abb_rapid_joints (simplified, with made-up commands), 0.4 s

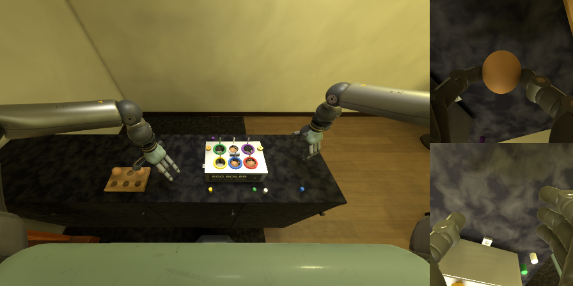R joints 103 53 -125 83 -67 10 -85, 558 -429 1029, 0 -2 -100, -90 -43 1, 77, tips 0 -49 145, 23 46 147, 0 46 147, -23 47 146. L joints 96 50 -112 113 -71 -1 29, 458 246 1021, -3 -4 -100, 55 83 -4, 34, tips 0 27 145, 23 -81 144, 0 -25 146, -23 -81 144. Torso joints 888. Base. Head 0 52. Camera 132 0 1612, 62 0 -79, 0 -100 0
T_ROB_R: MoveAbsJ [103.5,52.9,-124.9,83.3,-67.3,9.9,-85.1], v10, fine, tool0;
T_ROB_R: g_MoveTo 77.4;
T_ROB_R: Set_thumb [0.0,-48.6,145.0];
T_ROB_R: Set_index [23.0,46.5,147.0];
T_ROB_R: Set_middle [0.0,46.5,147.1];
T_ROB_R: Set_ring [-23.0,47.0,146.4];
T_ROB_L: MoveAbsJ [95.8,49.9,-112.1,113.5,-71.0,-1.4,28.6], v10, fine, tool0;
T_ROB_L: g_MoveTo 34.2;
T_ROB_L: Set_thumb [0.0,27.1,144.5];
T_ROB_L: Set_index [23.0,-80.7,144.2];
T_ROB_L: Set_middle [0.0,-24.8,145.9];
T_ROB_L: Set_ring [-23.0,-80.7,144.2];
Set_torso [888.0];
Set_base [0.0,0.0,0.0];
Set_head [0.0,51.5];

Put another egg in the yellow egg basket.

T_ROB_R: MoveAbsJ [103.4,53.0,-124.9,83.4,-67.2,9.9,-85.1], v10, fine, tool0;
T_ROB_R: g_MoveTo 78.0;
T_ROB_R: Set_thumb [0.0,-49.3,145.4];
T_ROB_R: Set_index [23.0,46.8,147.0];
T_ROB_R: Set_middle [0.0,47.1,147.1];
T_ROB_R: Set_ring [-23.0,46.6,146.8];
T_ROB_L: MoveAbsJ [98.9,34.4,-111.8,111.1,-70.0,2.8,41.9], v300, fine, tool0;
T_ROB_L: g_MoveTo 19.8;
T_ROB_L: Set_thumb [0.0,19.8,141.9];
T_ROB_L: Set_index [23.0,-80.3,144.4];
T_ROB_L: Set_middle [0.0,-13.0,142.6];
T_ROB_L: Set_ring [-23.0,-80.3,144.4];
Set_torso [889.6];
Set_base [0.1,0.0,0.0];
